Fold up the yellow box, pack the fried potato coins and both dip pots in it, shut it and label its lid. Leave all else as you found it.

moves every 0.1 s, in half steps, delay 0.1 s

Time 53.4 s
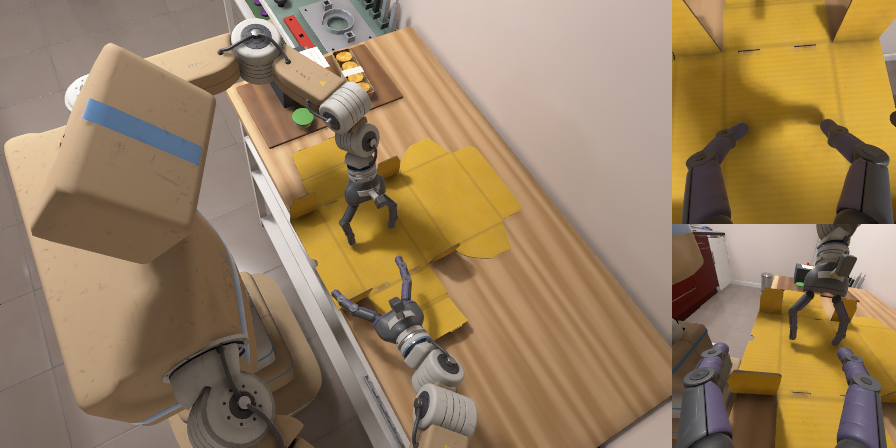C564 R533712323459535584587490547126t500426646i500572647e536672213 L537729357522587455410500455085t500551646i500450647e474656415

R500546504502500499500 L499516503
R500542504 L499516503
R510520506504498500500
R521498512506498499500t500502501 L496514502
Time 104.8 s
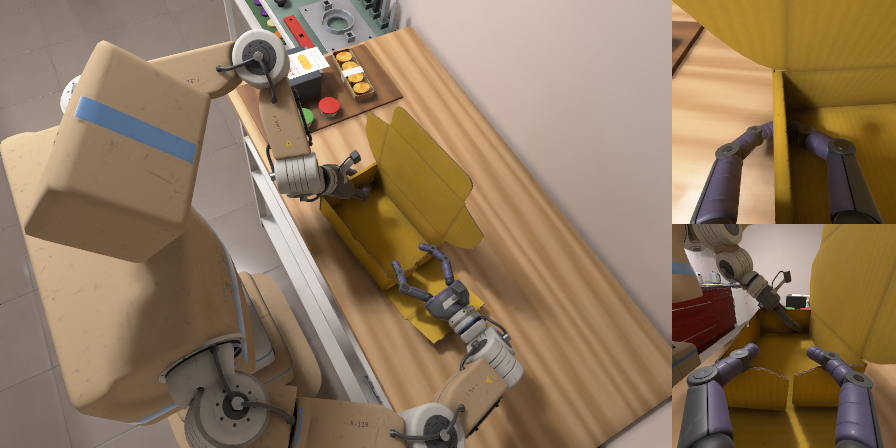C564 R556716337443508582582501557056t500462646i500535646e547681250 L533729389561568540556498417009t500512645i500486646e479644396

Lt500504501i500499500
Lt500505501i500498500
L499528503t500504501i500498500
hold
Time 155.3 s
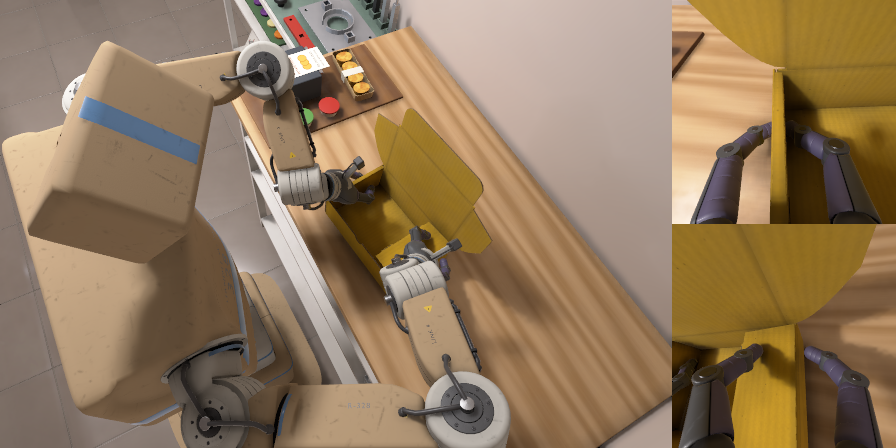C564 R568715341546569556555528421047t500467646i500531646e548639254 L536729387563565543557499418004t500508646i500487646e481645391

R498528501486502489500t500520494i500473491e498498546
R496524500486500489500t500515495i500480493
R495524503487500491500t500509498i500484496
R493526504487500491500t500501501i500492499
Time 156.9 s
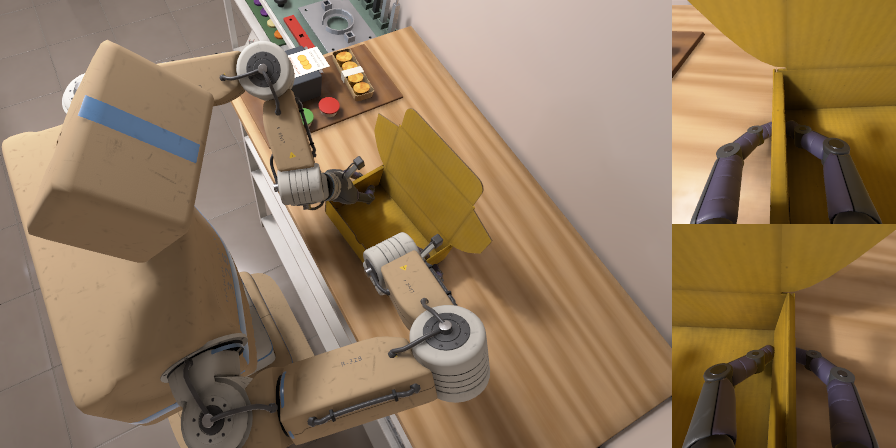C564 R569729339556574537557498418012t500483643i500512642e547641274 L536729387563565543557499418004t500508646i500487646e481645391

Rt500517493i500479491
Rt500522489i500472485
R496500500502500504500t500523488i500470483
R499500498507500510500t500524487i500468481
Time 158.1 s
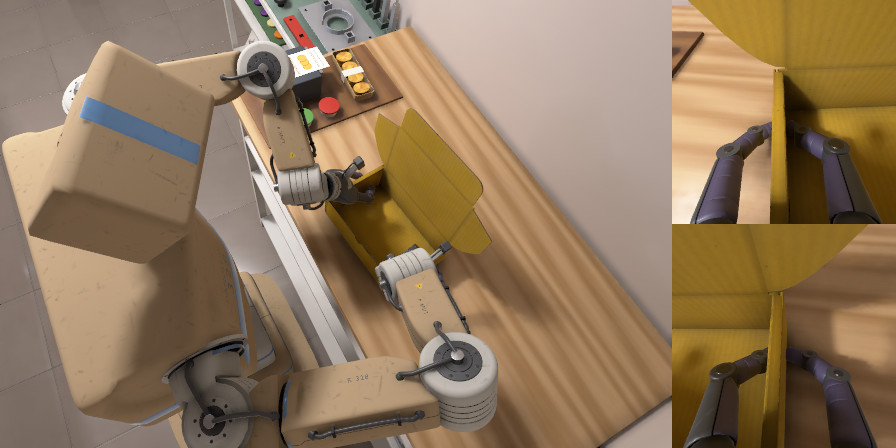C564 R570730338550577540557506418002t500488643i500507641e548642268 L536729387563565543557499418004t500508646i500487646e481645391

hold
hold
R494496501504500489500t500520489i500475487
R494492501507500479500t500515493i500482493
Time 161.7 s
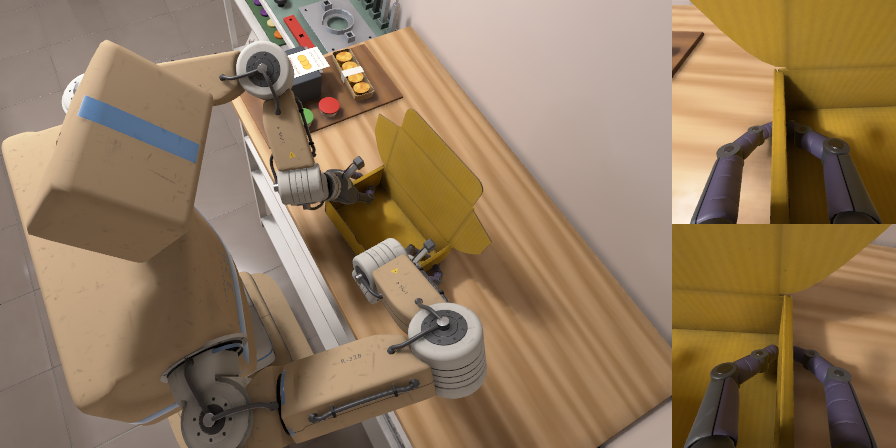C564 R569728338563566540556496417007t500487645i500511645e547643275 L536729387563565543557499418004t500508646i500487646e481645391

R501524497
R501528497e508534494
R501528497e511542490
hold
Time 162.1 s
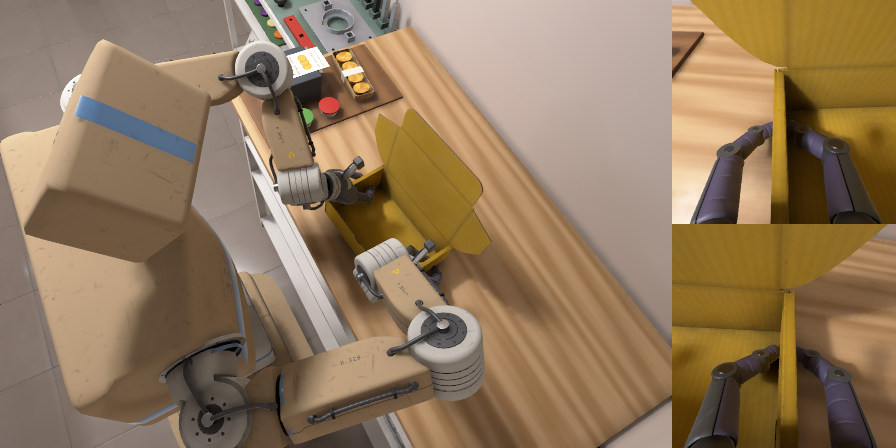C564 R569730338562568539556496417007t500488644i500512645e547644275 L535729387563565543557499418004t500508646i500488646e481645391

hold
hold
R500504500510498493500t500499501i500500501 L497500504
R500488500513498494500t500503499i500494498 L497496504503502496500
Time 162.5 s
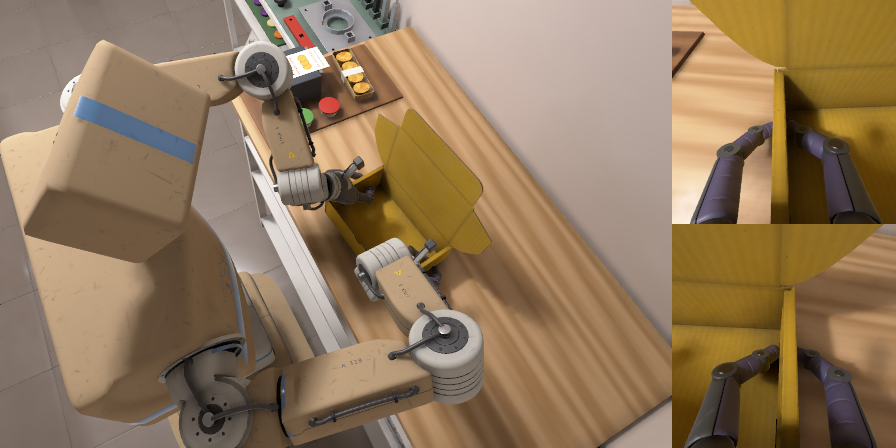C564 R569730338561570538556496417007t500488645i500512645e548646274 L535729387563565543557499418004t500508646i500488646e481645391

R501486502513498494500t500507497i500488495 L497494504
Rt500509496i500487494
Rt500508497i500490496
Rt500504499i500496499
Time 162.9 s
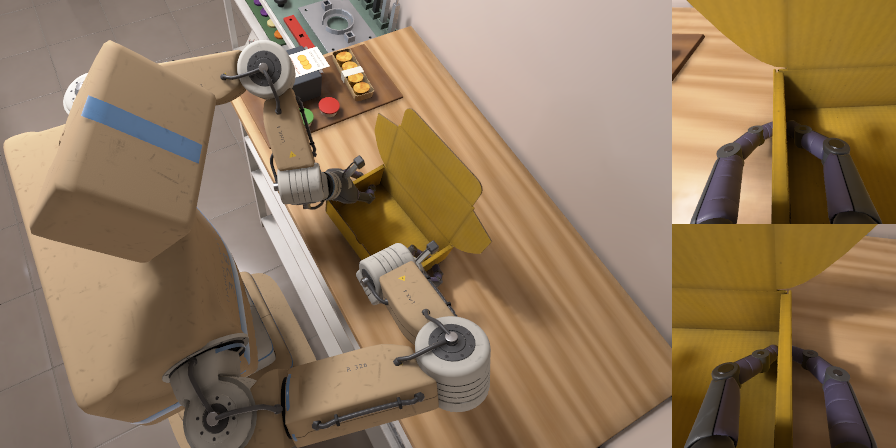C564 R570729338561567542556500417005t500488645i500510645e548646271 L536728387564564543556500417004t500508646i500488646e481645391

B500501500
R496496500t500505498i500494497 B499510500
Rt500507497i500491496 B499525501
Rt500508497i500490496 B498540501
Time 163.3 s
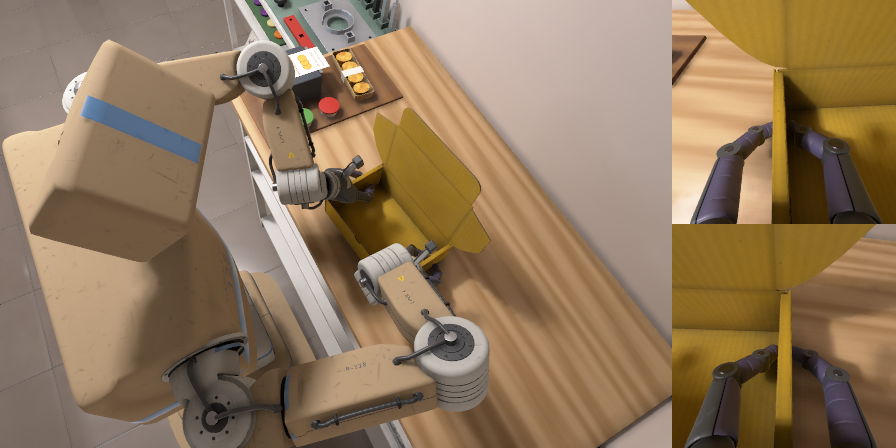C564 R569729339562567542556500417005t500488645i500510645e548646272 L535728388564564543556500417004t500508646i500488646e480645392

Ri500489495 B498546502
Rt500505498i500493498 B498544502
Rt500502499i500497499 B498531501
Rt500503499i500496499
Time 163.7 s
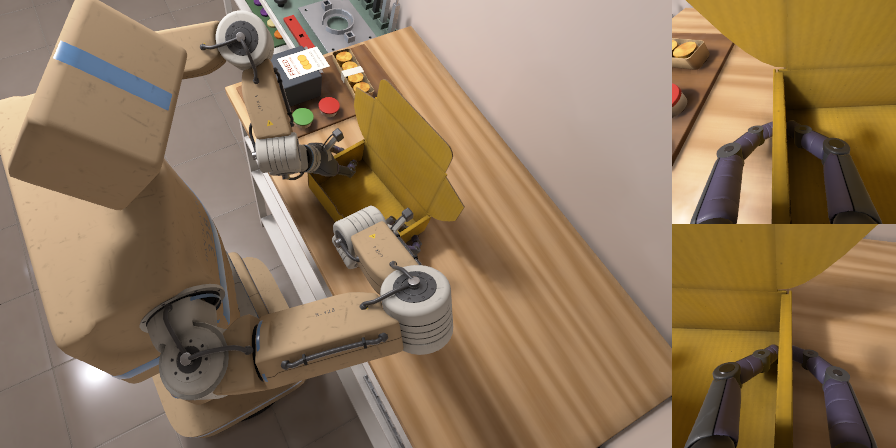C564 R558728357562566542557499418005t500488645i500510645e539646288 L524728406564564543557499418004t500508646i500488646e471645407

Ri500496499
Rt500505498i500495498
Rt500506497i500494497
Rt500507497i500492497
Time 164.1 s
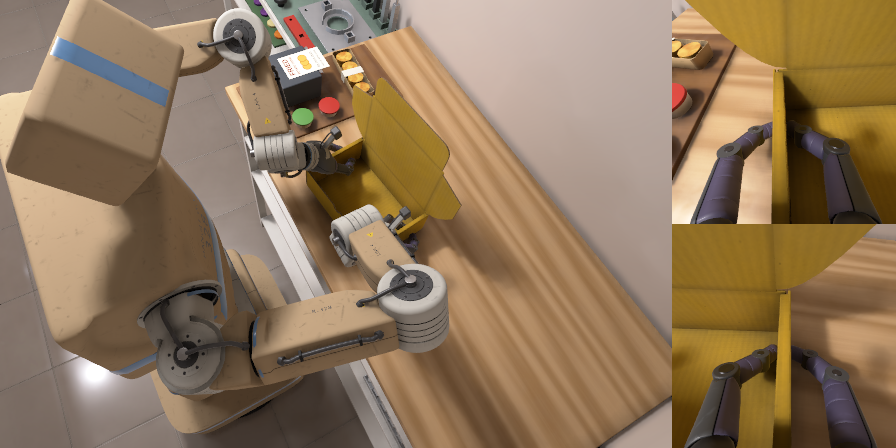C564 R558728357561566543557500418006t500488645i500510646e537646290 L524728406564564543557500418004t500508646i500488646e469645409

Ri500494497
Rt500503499i500497499
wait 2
R487492502 L487494502499500503500
R478490504 L479492508497500504500e496484506
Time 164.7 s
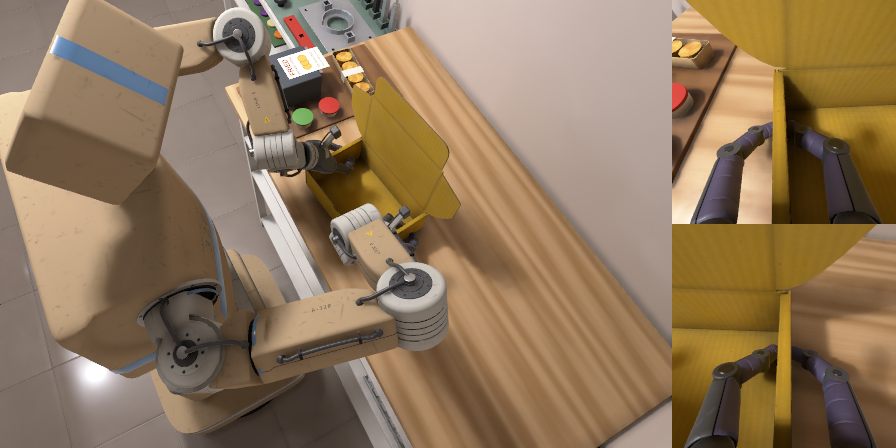C564 R558728357561566543557500418006t500487645i500510646e537646290 L524728406564564543557500418004t500508646i500488646e469645410

R467490518501504497500t500505498i500496498 L476494528499504503500
R461494535501510497500 L477496549500510500500
R456498546500514500500 L479498562500512500500
R458498543500514500500i500496499e458502592 L482498558500512500500
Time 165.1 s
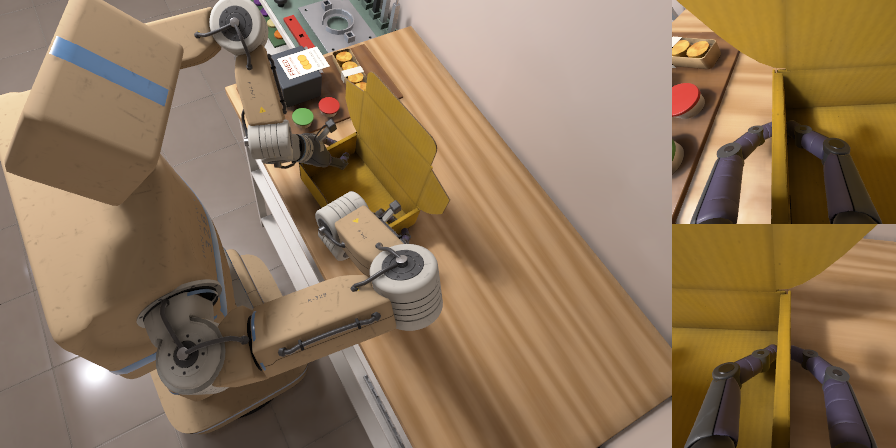C564 R552727360563566541555500416006t500487645i500510645e534646300 L520727411564565541554500416004t500509646i500488646e467641415

R473496527499510498500e465496566 L487498537500508500500
R488494508
R496496497t500506498i500495498
Rt500507497i500493497
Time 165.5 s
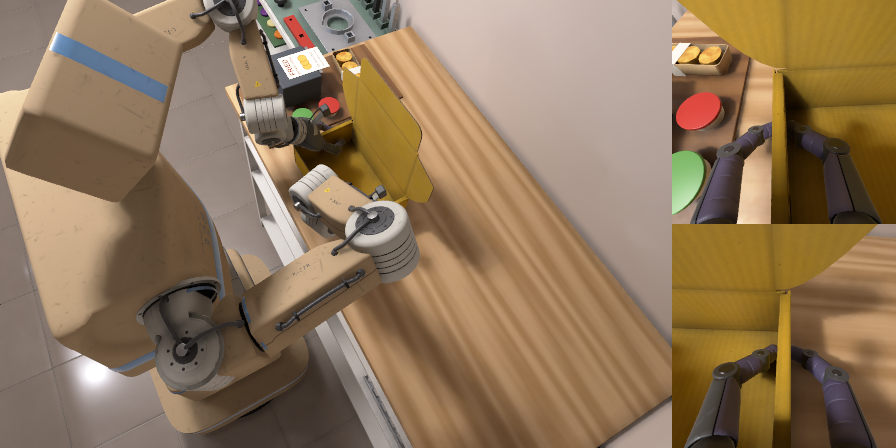C564 R547727367566566536549499413006t500488645i500510646e528645313 L518727419566565537549500413004t500509646i500488646e463639425

Rt500506498i500494498 Lt500493497i500511496
R497498499t500502499i500498499 Lt500498499i500504499
Rt500499500i500501500 Lt500501500i500499500
Rt500497500i500504500 Lt500503500i500497500
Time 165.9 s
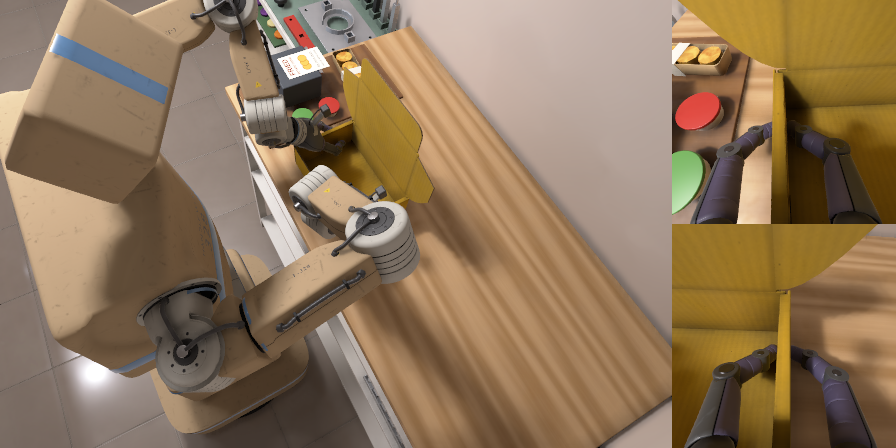C564 R547727366566566536549499413006t500487646i500510646e528645313 L518727419566565537549500413006t500510646i500487646e463640425

Rt500495500i500505500 Lt500505500i500495500
Rt500490500i500510501 Lt500514499i500489500
Ri500509501 Li500492500
Rt500496500 Lt500507500i500496500
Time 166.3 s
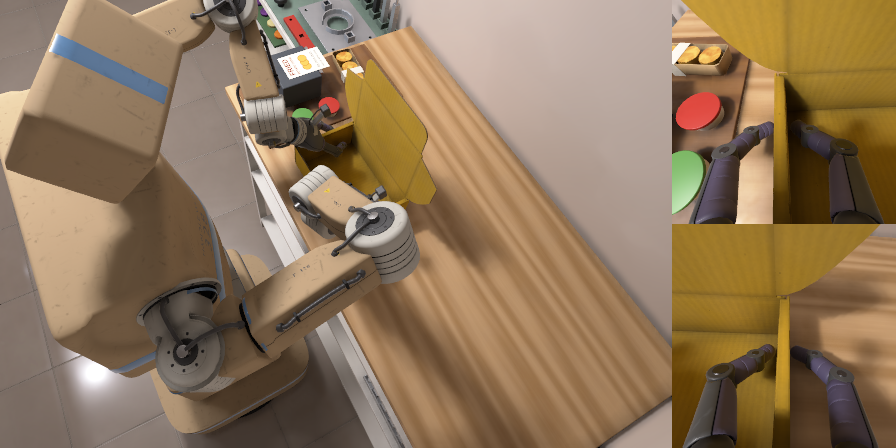C564 R547727366566566536549499413021t500479646i500517646e528645313 L518727419566565537549500413022t500519646i500480646e463640425

hold
hold
R495494498501500502500i500501500 L495494498498500501500
R480476490495500512500e496460491 L480476490493500512500
R466460481488500521500e489426483 L467460483488500521500
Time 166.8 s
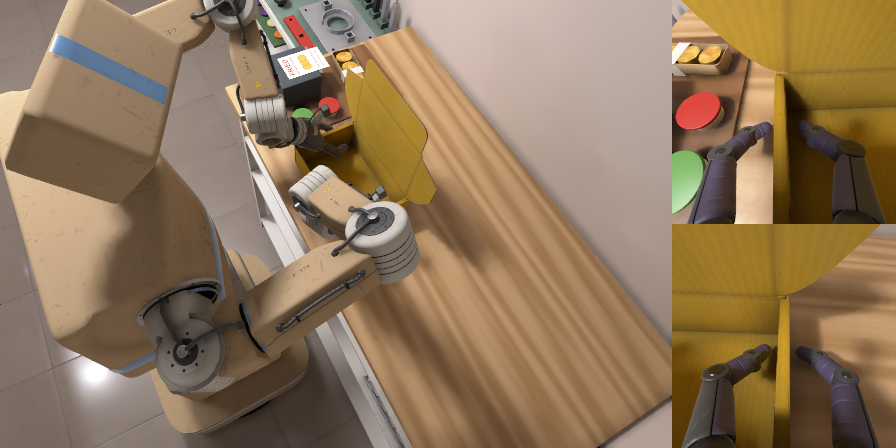C564 R547727366566566537549500413027t500477646i500522647e528645312 L518727419566566537549500413028t500523646i500478646e463639426

R471464485490500516500e490440485 L472466483492502515500
R485482492495500509500e497476490
L498496496499500503500
L500498500
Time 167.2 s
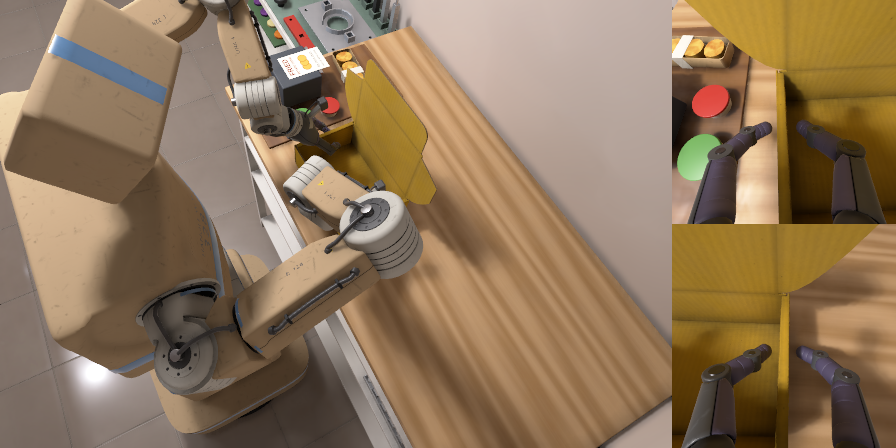C564 R542722364559574533549500413028t500477646i500522647e526635310 L513722416559574533548500412028t500523646i500478646e459632428

hold
hold
hold
R499496498 L497498499
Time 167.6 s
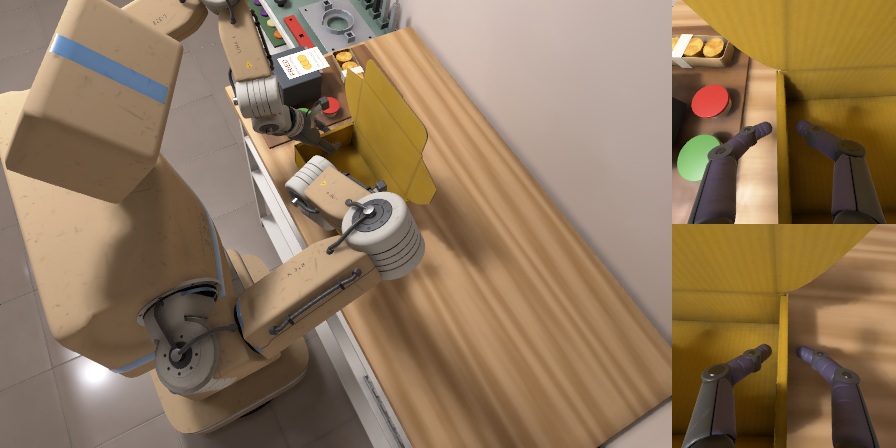C564 R542722364558575533549500413028t500477646i500522647e526634310 L513722416559574532549500413028t500523646i500478646e459632428

L496498500
hold
R499498498
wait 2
R497494499 L497494499
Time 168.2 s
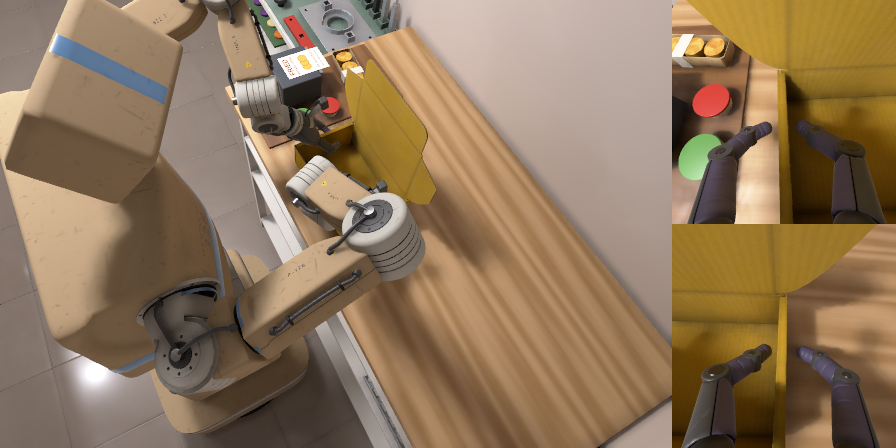C564 R543722364558574533549500413028t500477646i500522647e526634310 L513722416559574533549500413028t500523646i500478646e459632429

R497484499e505500496 L497484499e498500510
R497470499e508492494 L499470498e498494514
R497456499e509482491 L499456498e497482517
R497446499e508472489 L497446499e496474515
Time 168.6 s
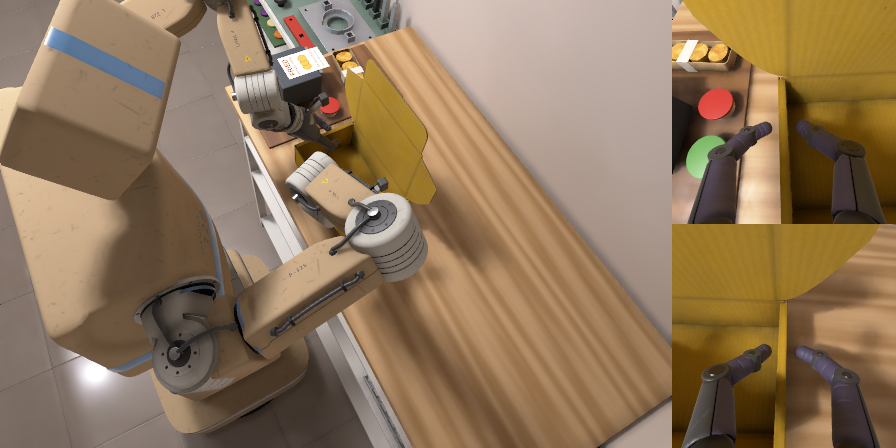C564 R543719364558574533549500413028t500477646i500522647e527633309 L513719416559574533549500413028t500523646i500478646e458631430

R497440499e506466490 L497440499e494468514
R497446499e505466493 L497446499e496468511
R499450498e504468494 L497450499e497468508
R499454498e505470496 L497454499e499470507
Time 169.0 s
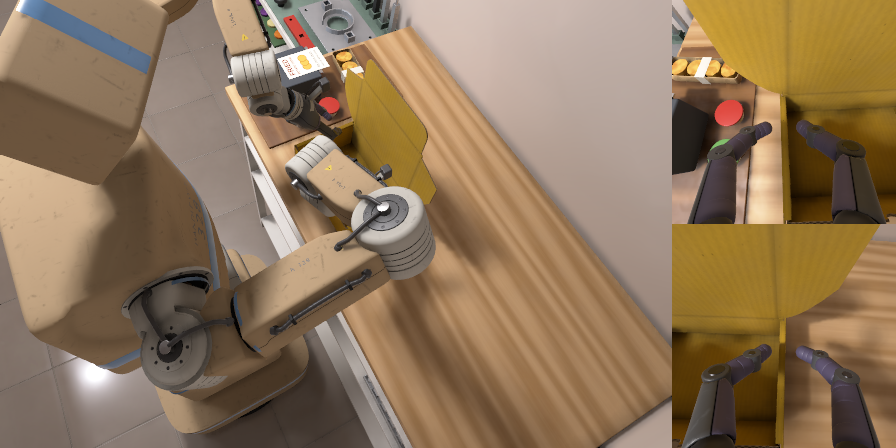C564 R542708364558574533549500413028t500477646i500522647e528626307 L513708416559574532549500413028t500523646i500478646e457624432

R497456499e505470496 L497456499e499470507
R497452499e503466496 L499452498e499468507
R497450499e503466496 L499450498e499468507
R496452497e505468496 L496452497e499468507
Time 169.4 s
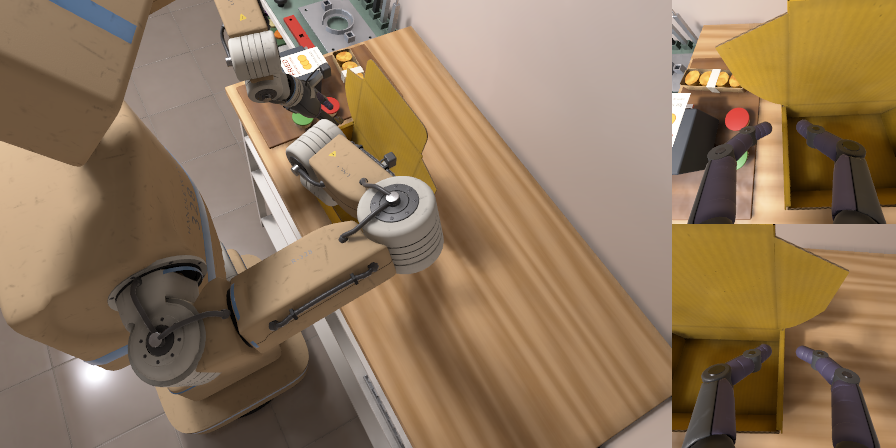C564 R543698364558574533549500413028t500477646i500522647e529619306 L513698416559574533549500413028t500523646i500478646e457617434

R497450499e505466496 L497448499e497468508
R497454499e505470496 L497454499e497472508
R497462499e505480497 L497464499e499480507
R496478497e505494497 L497480499e501494506
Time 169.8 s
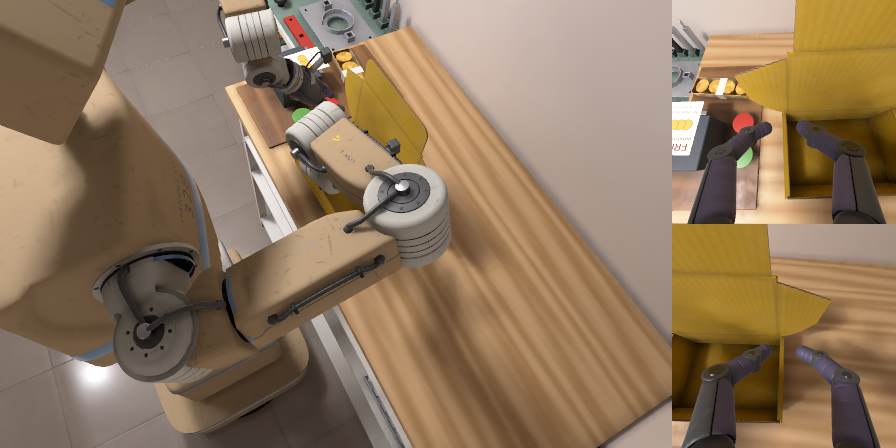C564 R543689364558575533549500413028t500477646i500522647e529611306 L513689416559574532549500413028t500523646i500478646e457610435

Re504502498 Le501504506
hold
hold
R497496499
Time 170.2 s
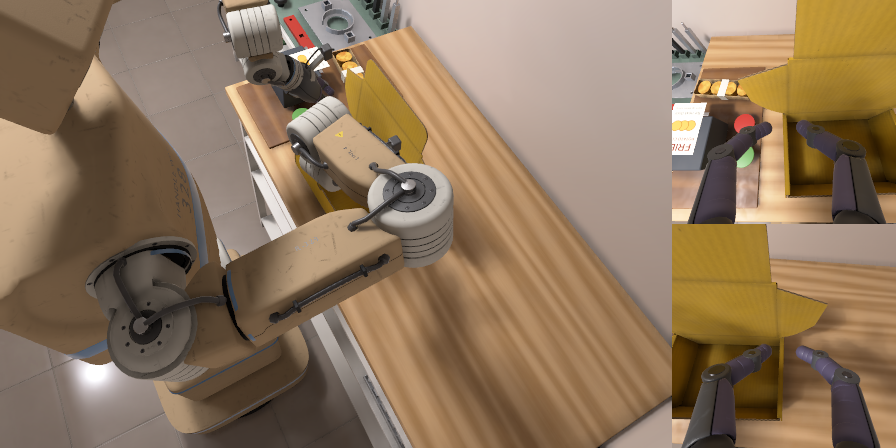C564 R543687364558574533549500413028t500477646i500522647e530611305 L513688416558574533549500413028t500523646i500478646e457610436

hold
B500501497
B499502485
B497504468
B496507452
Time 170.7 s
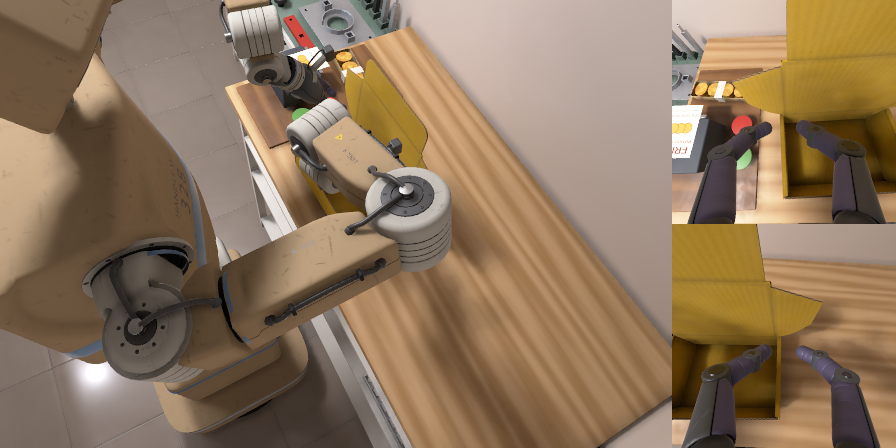C564 R543687361559575531546500411028t500477646i500522647e529611304 L515687415559574531546500411028t500523646i500478646e458609435

B495509440
B494510432
B494510430
B495509435
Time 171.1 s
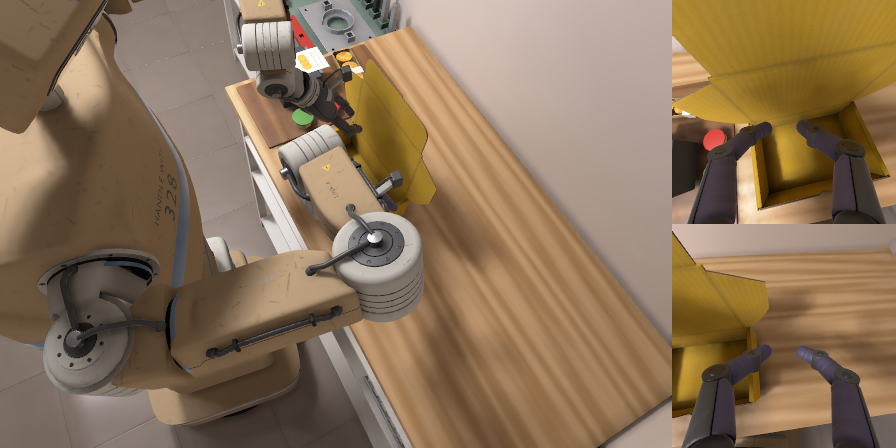C564 R542687342564574520531500405028t500477646i500522647e520610290 L524687400564574520530500405028t500523646i500478646e471609431

B495508445
B496506458
L496496500 B498503477
hold
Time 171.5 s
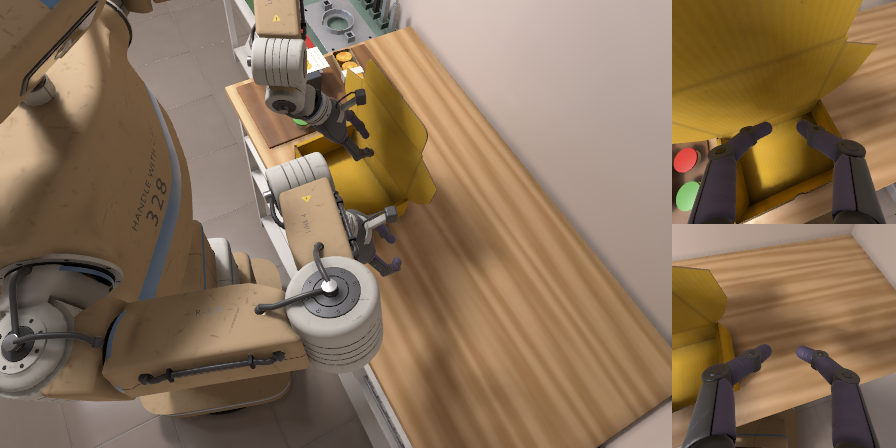C564 R540687327566574511517500401028t500477646i500522647e509611277 L529687387566574511516500401028t500523646i500478646e483609424

hold
hold
hold
hold
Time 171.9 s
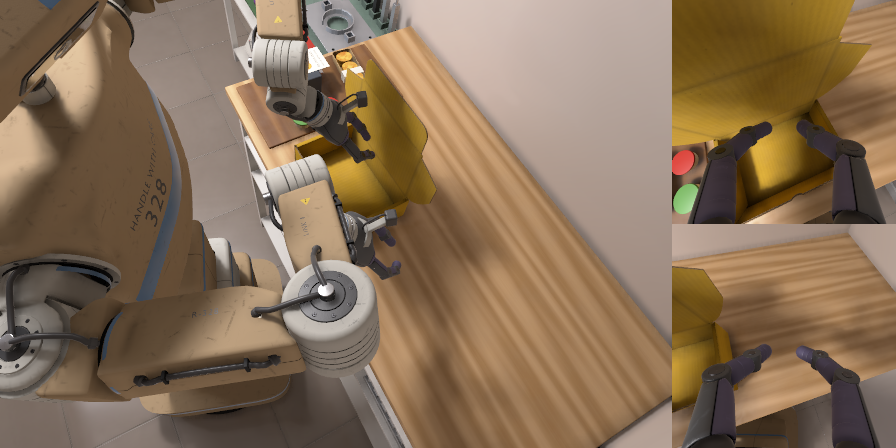C564 R540687327566575511516500401028t500477646i500522647e508611276 L530687387566574510516500401028t500523646i500478646e484609424

R484488490528524511500t500502500i500496499e496472478 L483502520487482500500e495490513
R472482480555550522500t500505498i500491497e491444455 L469508542472464502500e488476526
R465476475568562529500t500502500i500496499e490448434 L462512554466456503500e483470537
R464474476570562530500t500500501i500502501e492476415 L459512558466456503500e480472541
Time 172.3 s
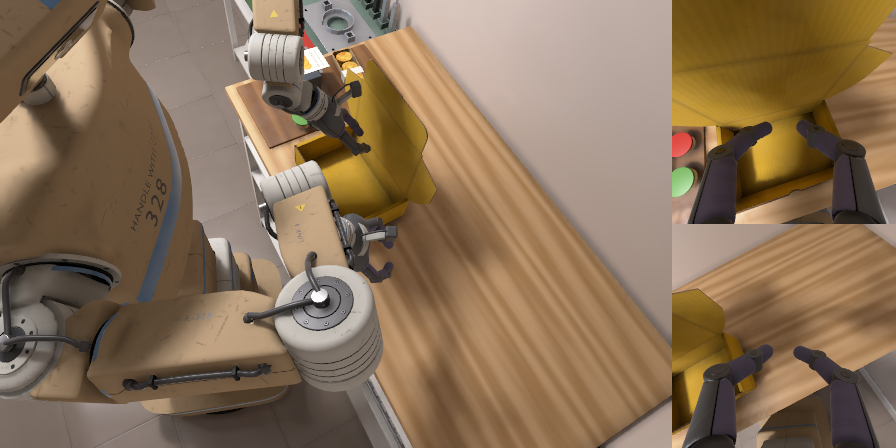C564 R537685325562577515493524403020t500480645i500517645e507605273 L526689392564576511531488406028t500523646i500478646e483607426

R467470474571562532500e490498402 L460514560465456501500e477486553
R472468474569562531500 L462512559466456503500
R474464475563564538500 L463514560466456503500
R477462476559564543500 L463514560466456503500
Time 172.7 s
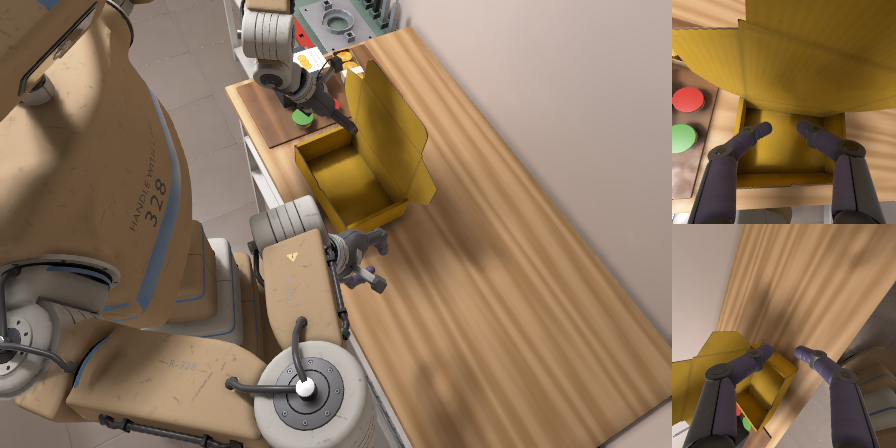C564 R530680319554579529447558439024t500479646i500520647e505602255 L518692404559580511558468425028t500523646i500478646e478603436

R482458477556564546500 L464514562466454503500
R487456478557564548500 L465512564469452504500
R494452478557564548500 L465512561470452503500
R499452480555566549500 L466514563472452502500
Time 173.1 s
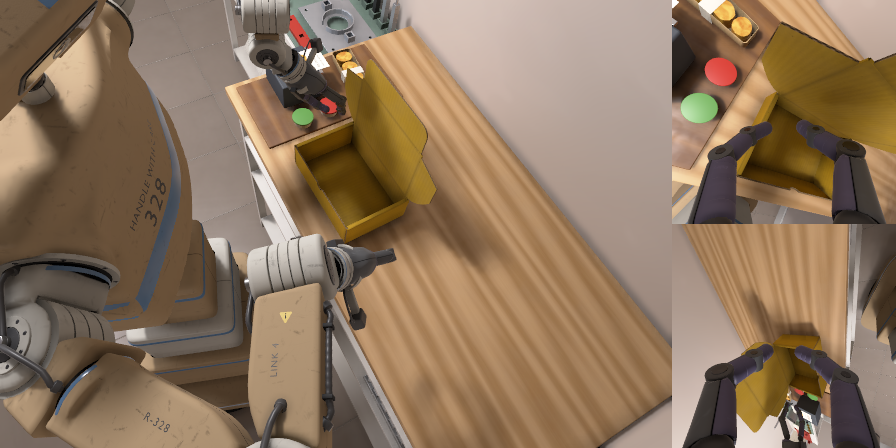C564 R527671315543581540413548495025t500479646i500521647e499603237 L511695417554584511579455458028t500523646i500478646e469607452

R506452484548564552500 L467514565472452502500
R510454488543562557500 L470514566472454502500
R516454492541562560500 L473512569472452502500
R521456492541562562500 L476512570472452502500
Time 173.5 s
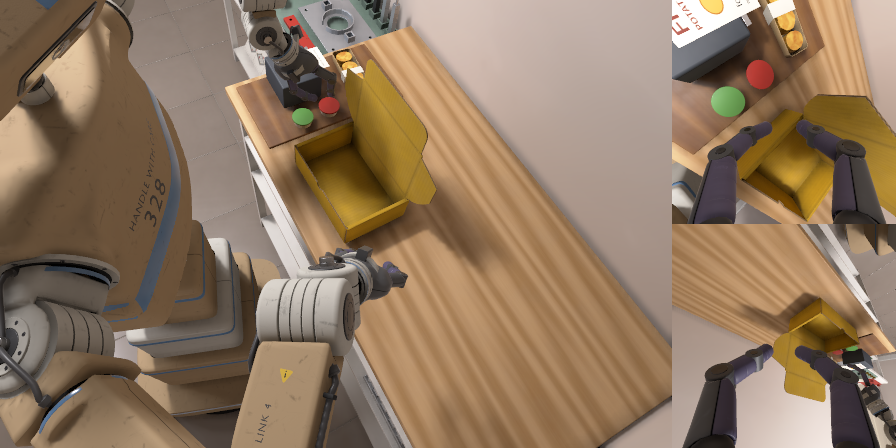C564 R528662312532580550412506547025t500479646i500521647e492605226 L505699430549587511587452496028t500523646i500478646e456612466

R528460493542564564500 L480510568473450504500
R531466496540564563500 L484510568475450503500
R534472501532562566500 L490508567477450502500
R536474505528558571500 L498508568479450502500
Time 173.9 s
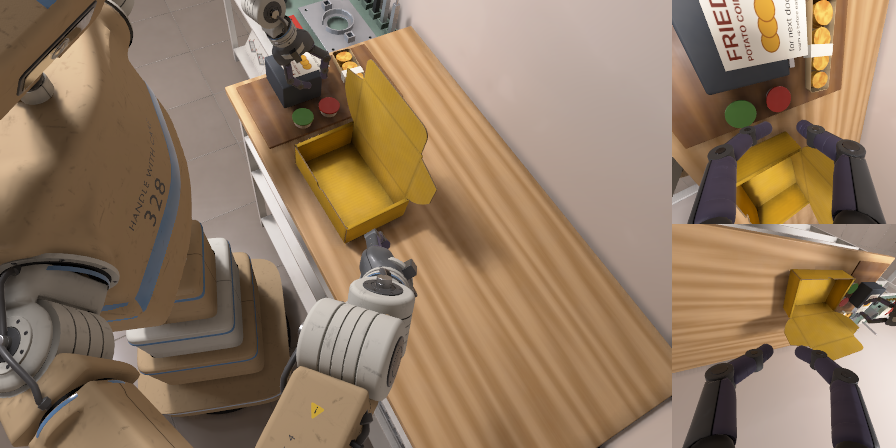C564 R534654311522577561450456574025t500479646i500521647e490607223 L501702445543590510583457536028t500523646i500478646e441616475

R538480506525558574500 L507506565479448503500
R539484508523558575500 L517504563479448503500
R537488508523558574500 L529500555479450503500
R537490507523558574500e522508532 L539496548479450502500
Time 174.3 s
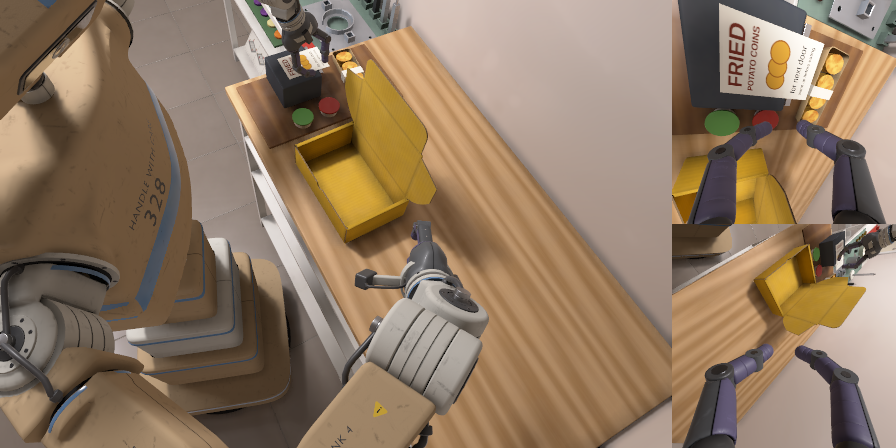C564 R542651313507573568513432572025t500479646i500521647e495608228 L504703458537592511564467569028t500523646i500478646e435618477

R535494507517556576500 L545496538480448501500
R533494508510552580500 L548496534481448503500
R531496509506548581500 L547498533484448503500e558494474
R529496510506548581500e531482592 L544500532486446503500e557496472
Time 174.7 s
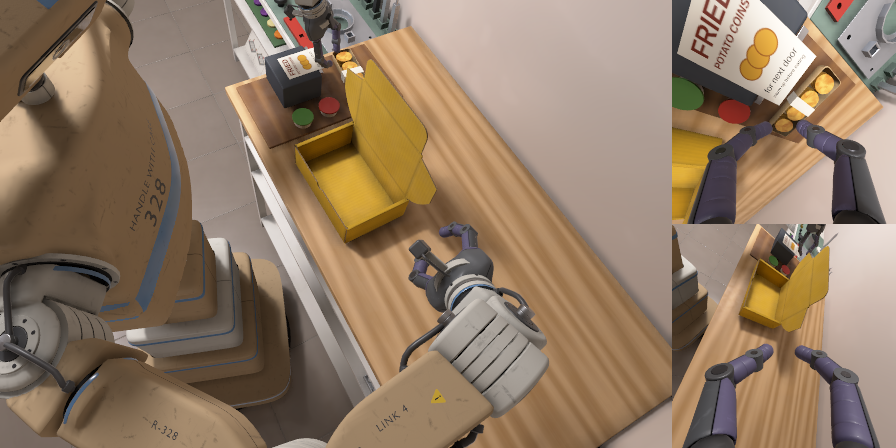C564 R550649316496567574572450549025t500479646i500521647e500609237 L514703467531595509534480592028t500523646i500478646e442618475

R529498508506550581500e525484592 L544502530486446503500e558502469
R525496506505548578500e521490588 L540508527486446503500
R512496501503530547500e512500561 L536514523487448502500
R501496497502512517500e508504530 L529520519487446502500
